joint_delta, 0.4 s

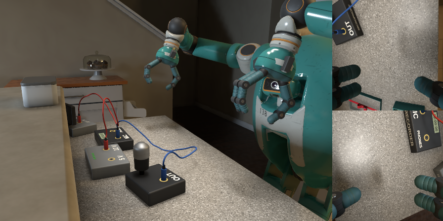R joints 61 93 -27 125 -87 84 -115, 426 -314 1088, 39 7 -92, 90 -25 36, 60, tips 0 -39 137, 12 38 139, -12 38 139. L joints 85 71 -46 122 -94 96 -128, 448 199 1094, 37 -4 -93, -89 29 -37, 60, tips 0 39 138, 12 -38 138, -12 -38 138. Torso joints 476. Base. Camera 902 615 1250, -47 -85 -24, -88 48 0

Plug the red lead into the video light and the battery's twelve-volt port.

done
